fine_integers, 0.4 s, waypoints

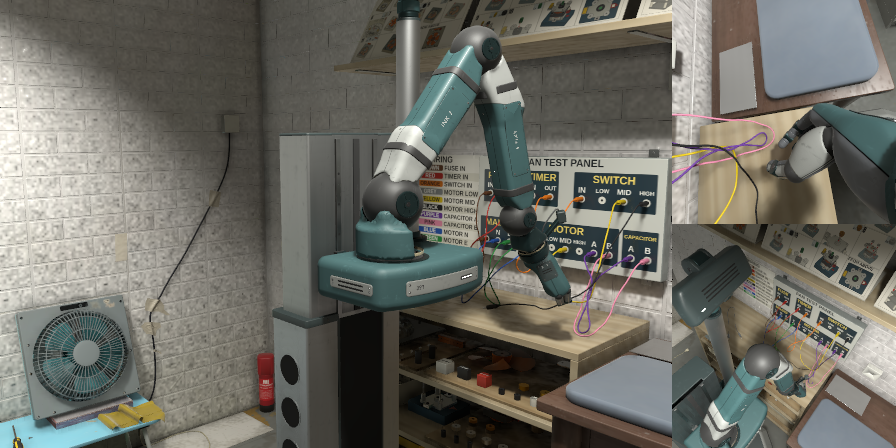R 167 445 111, -29 82 -50, 63 -23 -74, 13, tips 15 27 124, 15 66 125, 6 44 74. Base. Camera 850 -830 457, -75 65 -14, 66 75 -1
16749,44456,11115,-18942,-8992,-1229,1311,1508,2677,12430,1533,6624,12497,628,4352,7428,0,0,0

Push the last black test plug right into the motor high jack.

12423,44502,11426,-17114,-14269,-706,1354,1537,2637,12439,1476,6663,12484,619,4325,7344,3,0,-2
